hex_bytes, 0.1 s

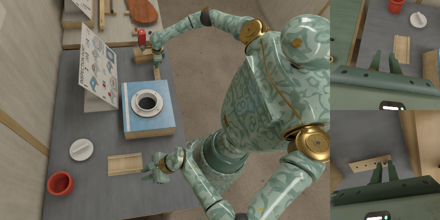R 18 1052 921, 0 100 0, -14 0 99, 17. L -21 915 208, -65 75 -11, -9 7 99, 24. Base. Camera 1091, 6 87 49, 100 -7 0

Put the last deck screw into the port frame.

8007FF815800800800D8C800800800800800800C8F800800800
